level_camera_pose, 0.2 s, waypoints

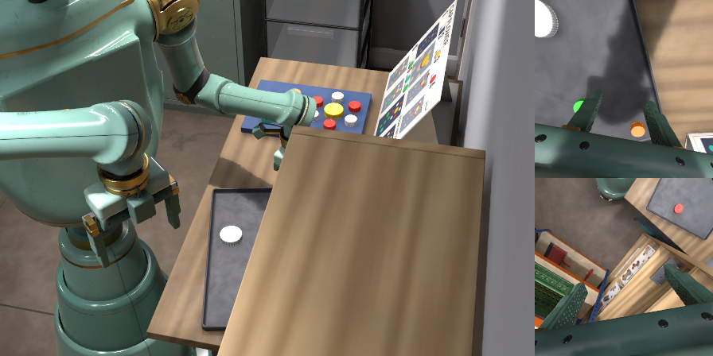R -215 870 771, 0 100 0, 80 0 61, 110. L 27 1259 1275, -1 100 -1, 53 1 85, 60. Base. Camera 1348, -2 70 72, 100 3 0
R446717443500600500580500561110 L507815569499600499553501585060 B500500500

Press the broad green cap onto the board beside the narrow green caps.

L509815557499600499553502585060
